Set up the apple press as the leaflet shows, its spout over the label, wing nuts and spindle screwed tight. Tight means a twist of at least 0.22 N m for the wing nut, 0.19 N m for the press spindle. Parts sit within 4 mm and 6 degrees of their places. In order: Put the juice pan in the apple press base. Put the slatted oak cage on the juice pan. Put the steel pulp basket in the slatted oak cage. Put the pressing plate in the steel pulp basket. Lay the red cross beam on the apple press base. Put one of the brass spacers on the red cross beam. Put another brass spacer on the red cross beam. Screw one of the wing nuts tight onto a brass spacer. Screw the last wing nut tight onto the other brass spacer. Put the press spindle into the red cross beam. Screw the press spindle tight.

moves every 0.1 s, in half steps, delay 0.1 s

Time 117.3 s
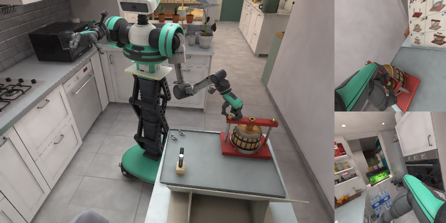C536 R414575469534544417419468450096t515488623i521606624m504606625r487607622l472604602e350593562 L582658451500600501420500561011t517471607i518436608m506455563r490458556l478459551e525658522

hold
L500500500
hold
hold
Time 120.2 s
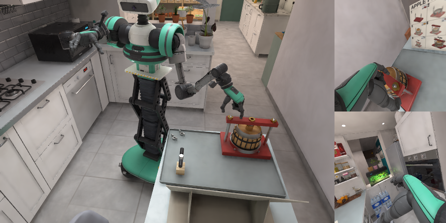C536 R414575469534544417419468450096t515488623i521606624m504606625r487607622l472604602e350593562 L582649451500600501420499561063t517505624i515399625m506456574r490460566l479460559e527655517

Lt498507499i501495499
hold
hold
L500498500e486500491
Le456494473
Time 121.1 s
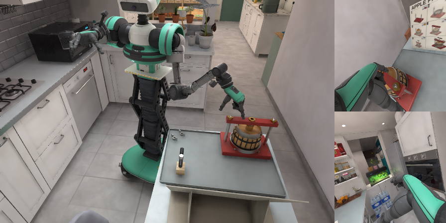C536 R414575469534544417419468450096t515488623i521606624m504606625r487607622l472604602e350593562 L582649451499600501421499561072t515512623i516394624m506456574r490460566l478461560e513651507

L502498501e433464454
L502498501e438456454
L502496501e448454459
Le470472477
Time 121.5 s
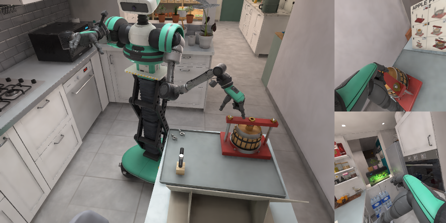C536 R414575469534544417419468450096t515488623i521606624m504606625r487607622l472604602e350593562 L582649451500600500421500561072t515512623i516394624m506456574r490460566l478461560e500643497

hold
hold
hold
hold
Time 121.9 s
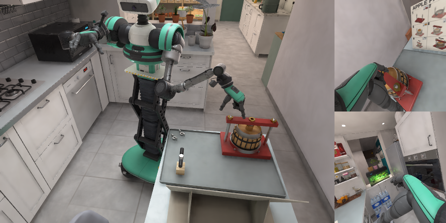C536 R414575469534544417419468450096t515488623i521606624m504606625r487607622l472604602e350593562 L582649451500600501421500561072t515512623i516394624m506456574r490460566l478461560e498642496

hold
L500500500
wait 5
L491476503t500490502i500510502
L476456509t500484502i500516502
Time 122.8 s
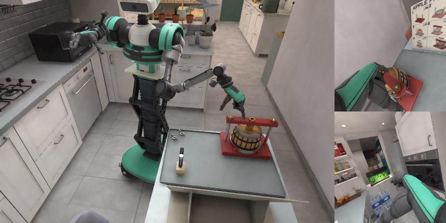C536 R414575469534544417419468450096t515488623i521606624m504606625r487607622l472604602e350593562 L581648451500600501421500561068t515510624i516397625m506456574r490460566l478461560e498641496

L452468518500506500500t499485501i499515501
L431496523502516501500t499490500i499511500e467522535
L431516523502526501500t500491500i500510500e485544556
L442524521502534501500t500489500i500510500e508552564
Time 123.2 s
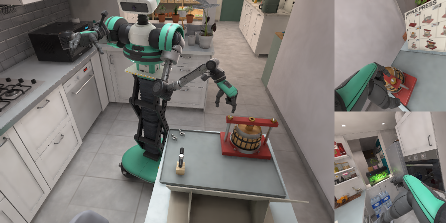C536 R414575469534544417419468450096t515488623i521606624m504606625r487607622l472604602e350593562 L570645455501600501427500568042t515493625i515416626m506456574r490460566l478461560e494645502

L449530519501540503500t500490500i500511500e519552568
L452534518501540503500t500491500i500506500e524550572
L453536516501540503500t500492500i500506500e528546575
L453538516499540502500t500499499i500505499l500500499e529540577
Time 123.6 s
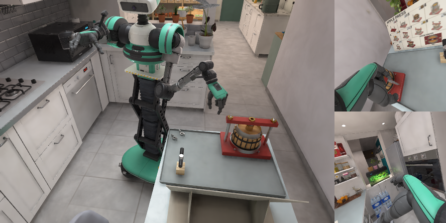C536 R415575469534544417419468450096t515488623i521606624m504606625r487607622l472604602e350593562 L560651459501600502449499586024t515480625i515426626m507456574r490460566l478461560e498656517

L452536518499540502500t501494498i501511498m500500498r500499498l501499498e531534578
L452538518501540503500t500499500i500502500m499500500r500499500l501500500e532528580
L453538516501540503500t500494499i500504499m500500499r500500499l500500499e536522580
L454538516499540502500t500501501i500496501m500500501r500500501l500500501e540516583
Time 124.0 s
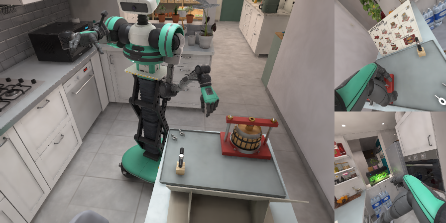C536 R414575469534544417419468450096t515488623i521606624m504606625r487607622l472604602e350593562 L550658462500600502475498597017t515477624i515432625m506456573r490459565l479461559e505662534

L456540517499540502500t500501500m500500501e542512582
L456540517501540503500r500500501e545504579
L456540517501540503500i499499500e550498576
L456542517499540502500e553494575
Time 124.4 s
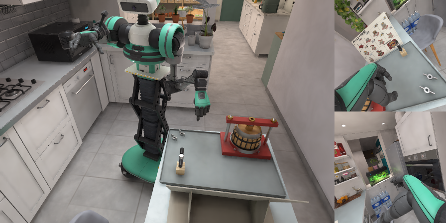C536 R414575469534544417419468450096t515488623i521606624m504606625r487607622l472604602e350593562 L541666466500600502503498600020t515478624i515429626m506456574r490460566l479461560e514663550

L456544517499540502500e559490570
L459544516499540502500e564484562
L461546514501540503500e566476554
L463548515501540503500e569472546
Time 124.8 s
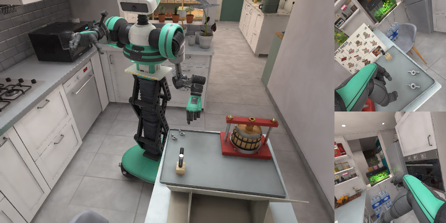C536 R414575469534544417419468450096t515488623i521606624m504606625r487607622l472604602e350593562 L532675469501600502531497595020t515478624i515429625m506456574r490460566l479461560e527660563

L466550514499538502500e573468539
L468552514499538502500e575466529
L475550513499536502500e566468516
L480546510499530502500e556470508
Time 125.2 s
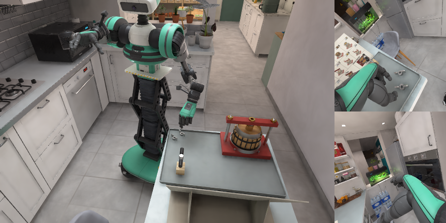C536 R414575469534544417419468450096t515488623i521606624m504606625r487607622l472604602e350593562 L526685471501600502556498583020t515478624i515429625m506456574r490460566l479461560e541653569

L487546506499518502500e542476506
L492542504e519486506
L497526503
hold
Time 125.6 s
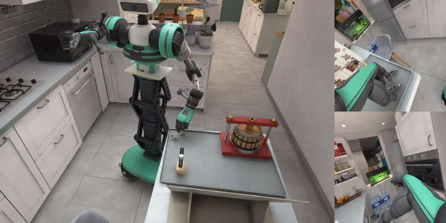C536 R414575469534544417419468450096t515488623i521606624m504606625r487607622l472604602e350593562 L524693472500600502562498578020t515478624i515429625m506456574r490460566l479461560e546650571

hold
hold
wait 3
L501500498
hold
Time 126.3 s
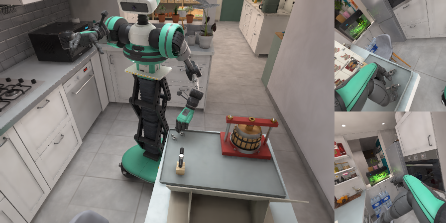C536 R414575469534544417419468450096t515488623i521606624m504606625r487607622l472604602e350593562 L524694472500600502562498579020t515478624i515429625m506456574r490460566l479461560e546650571

hold
hold
L503512497501500498500
L504526493499500497500
L504532493
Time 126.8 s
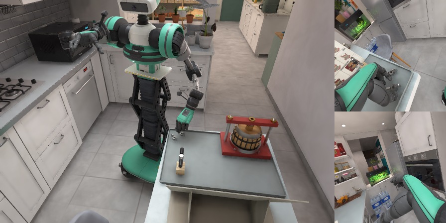C536 R414575469534544417419468450096t515488623i521606624m504606625r487607622l472604602e350593562 L524695472501600502562498579020t515478624i515429625m506456574r490460566l479461560e546650570

L503530497e506496500
L500520500e510494501
Le506496502
Li500499500
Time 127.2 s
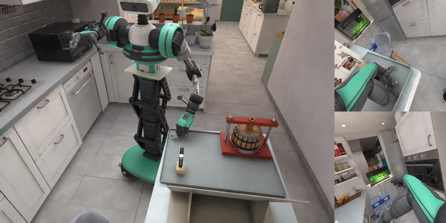C536 R414575469534544417419468450096t515488623i521606624m504606625r487607622l472604602e350593562 L525700471501600501562498579019t515478624i515430625m506456574r490460566l479461560e547650570

hold
Lt500498500i500502500
Lt500496500i500504500
hold
Lt500497500i500505500
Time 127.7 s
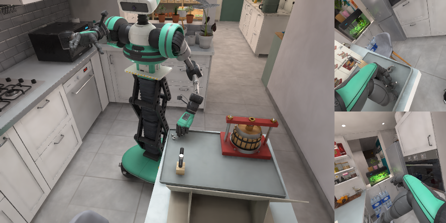C536 R414575469534544417419468450096t515488623i521606624m504606625r487607622l472604602e350593562 L525700471501600501562499579017t515475624i515430625m506456574r490460566l479461560e547650570

Lt500497500
Li501506500
Lt500497501i501507500
Lt500497501i501507500
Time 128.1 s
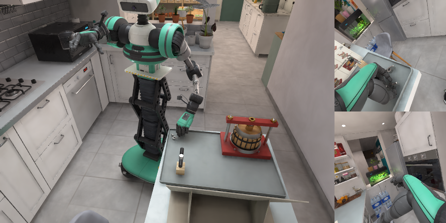C536 R414575469534544417419468450096t515488623i521606624m504606625r487607622l472604602e350593562 L525700471501600501562499579011t515471624i515434626m506456574r490460566l479461560e547650570

Lt500496500i501508499
Lt500494499i501508499
Lt500498499i500504499
Lt500492498i501509497m500500499r500500499l500500499
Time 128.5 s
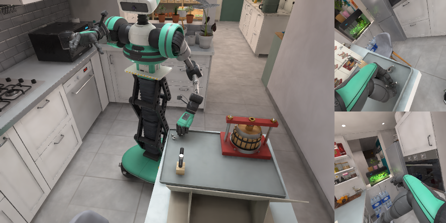C536 R414575469534544417419468450096t515488623i521606624m504606625r487607622l472604602e350593562 L525700471501600501562499579007t515469625i515437626m506456574r490460566l479461560e547650570

Lt501486496i502516495m500500497r500500497l500500497
Lt502482494i503519493l501500497
Lm500500497r500500497
Lt502482494m500500497r500500497l501499498
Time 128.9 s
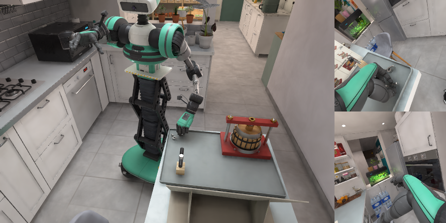C536 R414575469534544417419468450096t515488623i521606624m504606625r487607622l472604602e350593562 L525700471501600501562499579005t515468624i515439625m506456571r490460563l479461557e547650570

Lm500500497l500500498
Lm500500497r500500497l500500498
Lm500500497l500500498
L504500501m500500497r500499497l500499498
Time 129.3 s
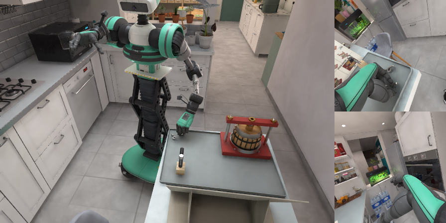C536 R414575469534544417419468450096t515488623i521606624m504606625r487607622l472604602e350593562 L525700471501600501562499579005t515468624i515439625m506456567r490460560l479460554e547650570

L511478499501498498500
L519452494m500500497r500499498l500499498
L539428486500494500500
L556418479500490500500
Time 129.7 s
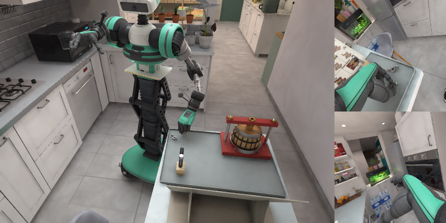C536 R414575469534544417419468450096t515488623i521606624m504606625r487607622l472604602e350593562 L531689469501600501559498581006t515468624i515439625m506456564r490459557l478459552e550648569

L565414476500490500500m500499499r500499499l500499499
L570416475502490501500
L572418474502488501500
L573418472500488500500i503517494r499499499
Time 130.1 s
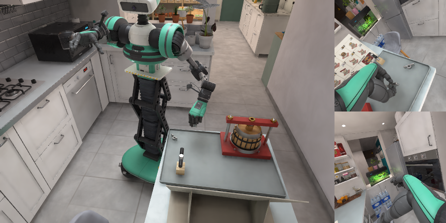C536 R414575469534544417419468450096t515488623i521606624m504606625r487607622l472604602e350593562 L543673464501600501553499585006t515468624i515439625m507455563r490458556l478458551e557646562

L573418472500490500500
L572420474501490498500
L573420472501488498500
L575420472500488500500
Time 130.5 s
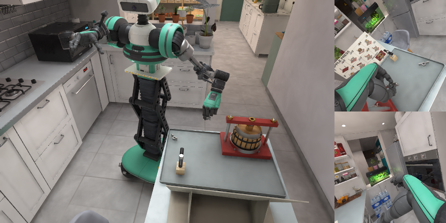C536 R414575469534544417419468450096t515488623i521606624m504606625r487607622l472604602e350593562 L561654457501600501545499589006t515468624i516439626m507455563r490457556l478458551e564641553

L577422471500490500500
L577430471500490500500
L577446471501490498500
L572468474501490498500
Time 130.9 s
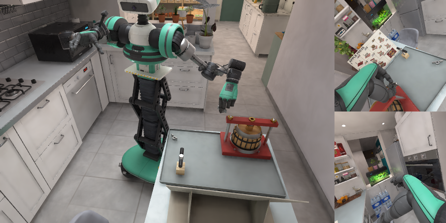C536 R414575469534544417419468450096t515488623i521606624m504606625r487607622l472604602e350593562 L575641452500600501540499592006t515468624i516439626m507455563r490457556l478458551e571634543

L551500481
L526522492
L509522499
hold
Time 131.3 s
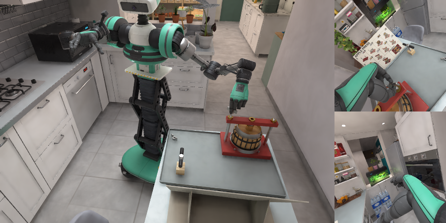C536 R414575469534544417419468450096t515488623i521606624m504606625r487607622l472604602e350593562 L582643450500600501538499593006t515468624i516439626m507455563r490457556l478458551e572632540

hold
hold
L500500500498500499500
L501504498
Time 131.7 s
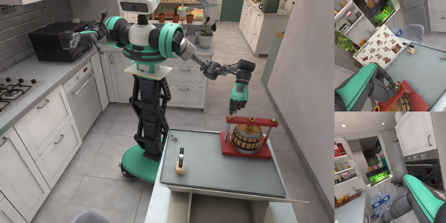C536 R414575469534544417419468450096t515488623i521606624m504606625r487607622l472604602e350593562 L582643450501600500538499593006t515468624i516439626m507455563r490457556l478458551e571633541

L503508499496500501500
L500510500
L500510500t503482494
L500510500
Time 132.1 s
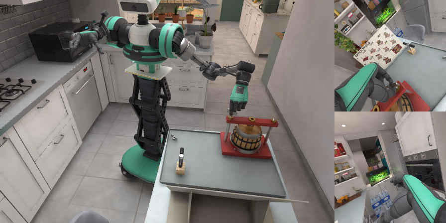C536 R414575469534544417419468450096t515488623i521606624m504606625r487607622l472604602e350593562 L582645449501600499538501593006t515468624i516439626m507455563r490457556l478458551e570634542

L500510500
L500510500
L499512502
L500498500
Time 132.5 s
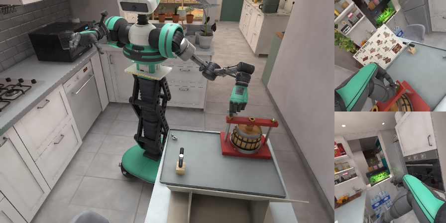C536 R414575469534544417419468450096t515488623i521606624m504606625r487607622l472604602e350593562 L582646449501600498538502593006t515467624i516439626m507455563r490457556l478458551e570634542

hold
hold
hold
hold
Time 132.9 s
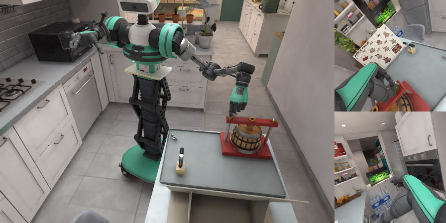C536 R414575469534544417419468450096t515488623i521606624m504606625r487607622l472604602e350593562 L582646449500600499538501593006t516468624i516439626m507455563r490457556l478458551e570634542

hold
L500494500
L500490500
L500490500
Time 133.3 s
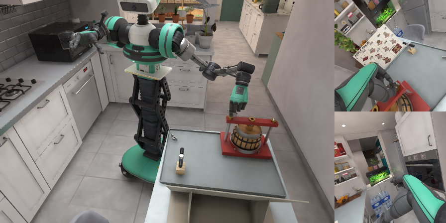C536 R414575469534544417419468450096t515488623i521606624m504606625r487607622l472604602e350593562 L582645449500600499538501593006t516468624i516439626m507455563r490457556l478458551e570634542

hold
hold
hold
L499502502
L499504502497500501500
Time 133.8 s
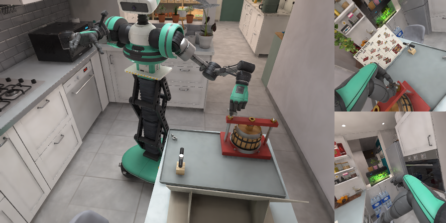C536 R414575469534544417419468450096t515488623i521606624m504606625r487607622l472604602e350593562 L582645449500600498538501593006t516468624i516439626m507455563r490457556l478458551e571634542

L499506502
L500506500
L500508500
L500508500
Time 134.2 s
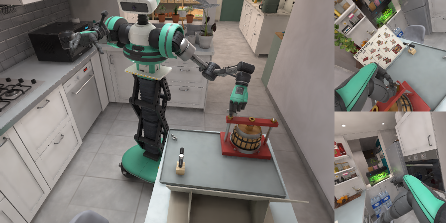C536 R414575469534544417419468450096t515488623i521606624m504606625r487607622l472604602e350593562 L582647450500600497538502593006t516468624i516439626m507455563r490457556l478458551e570635542

L500508500
L500508500
hold
L500500500
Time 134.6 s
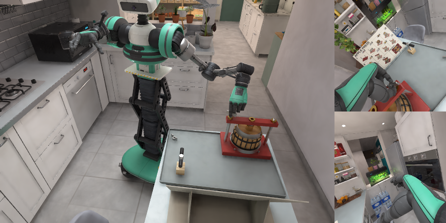C536 R414575469534544417419468450096t515488623i521606624m504606625r487607622l472604602e350593562 L582647450500600497538503593006t516468624i516439626m507455563r490457556l478458551e569635543

hold
hold
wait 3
L503500499500504500500
L503500499498516499500
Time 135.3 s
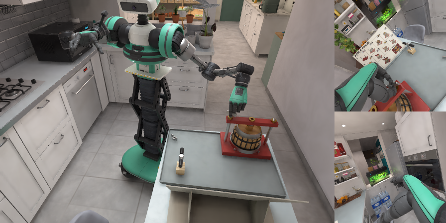C536 R414575469534544417419468450096t515488623i521606624m504606625r487607622l472604602e350593562 L582647450500600497538502593006t516468624i516439626m507455563r490457556l478458551e570635542

L500500500498530499500
L500500500500536500500
L501500498502538501500
L500500500500538500500
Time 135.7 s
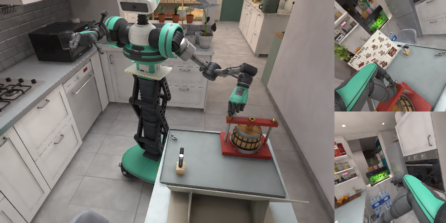C536 R414575469534544417419468450096t515488623i521606624m504606625r487607622l472604602e350593562 L582647450499600497559503580006t518468624i515439626m507455563r490457556l478458551e571632539

L500500500500536500500t499483495
L500500500500524500500
hold
Lt498485495i503515495
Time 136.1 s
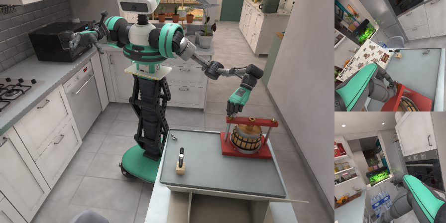C536 R414575469534544417419468450096t515488623i521606624m504606625r487607622l472604602e350593562 L582647450499600497573503569006t518468625i515439626m507455563r490457556l478458551e573630536

Lt497491497i502510497
Lt499508500i499500500l501500500
Lt499514501i499500500
Lt499515501
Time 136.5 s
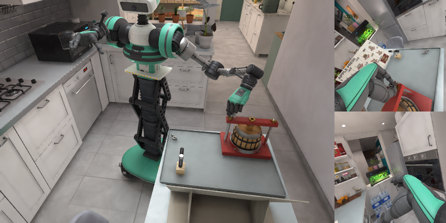C536 R414575469534544417419468450096t515488623i521606624m504606625r487607622l472604602e350593562 L582647449499600497572503569013t517474625i515438626m507455563r490457556l478458551e573630536

Lt498515501
Lt498515500
Lt498514499
Lt498512499
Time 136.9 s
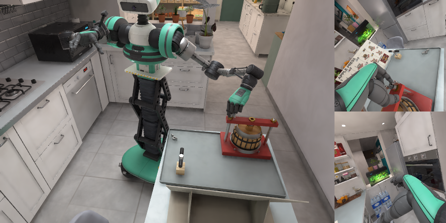C536 R414575469534544417419468450096t515488623i521606624m504606625r487607622l472604602e350593562 L582647449499600497572503569030t515491626i515438626m507455563r490457556l478458551e573630536

Lt499508499
hold
Lt500502500
hold
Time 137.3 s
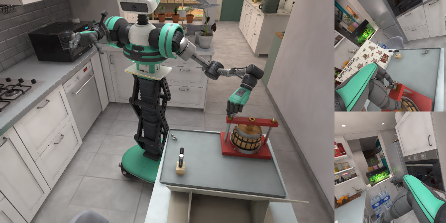C536 R414575469534544417419468450096t515488623i521606624m504606625r487607622l472604602e350593562 L582647449499600497572503569041t513502625i515437626m507455563r490457556l478458551e573630536

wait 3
L489494515500494500500
L481488532500488500500
L494490542500486500500
L516494541500486500500t499500500
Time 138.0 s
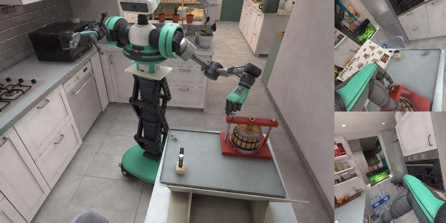C536 R415575468534544417419468450096t515488623i521606624m504606625r487607622l472604602e350593562 L580646453499600497568503573040t514502625i515438626m507455563r490457556l478458551e571633541

L535500529500486500500
L545502511502488501500
L544502489502488501500
L536500470500486500500
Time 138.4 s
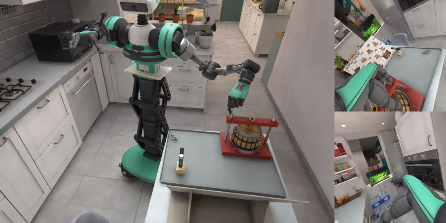C536 R414575469534544417419468450096t515488623i521606624m504606625r487607622l472604602e350593562 L587646458499600497561503579041t513502625i515436626m507455563r490457556l478458551e571633542

L517500457500486500500
L497502453500486500500
L475502460500486500500
L460502474501486498500
